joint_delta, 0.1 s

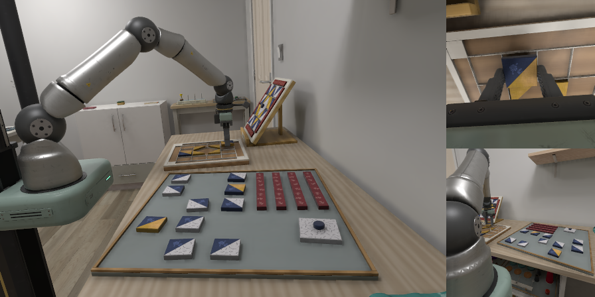R joints -29 48 10 78 -9 55 42, 547 358 47, 0 0 -100, -1 -100 0, 51. Torso joints 471. Base. Camera 502 -781 337, 2 96 -27, 100 -4 -7

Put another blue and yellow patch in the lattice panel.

R500504499504499493500498 B500500500
